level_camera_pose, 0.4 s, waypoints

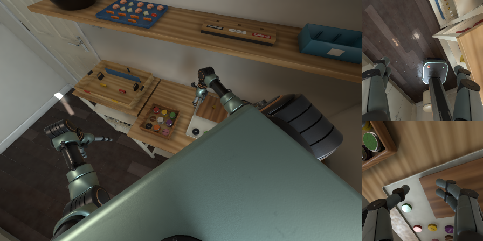R 121 699 526, -8 99 -9, 65 12 75, 54, tips 0 -36 146, 12 35 146, -12 35 147. L -478 678 197, 0 100 0, 82 0 58, 126, tips 0 75 145, 12 -74 147, -12 -74 147. Base. Camera 1687, 0 88 48, 100 0 0
R530675381492599491565512575054t500500500i500500500m500500500 L380670299500600500582500558126t500500500i500500500m500500500 B500500500

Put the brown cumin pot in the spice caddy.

R553670389489599494590512541054m500501500
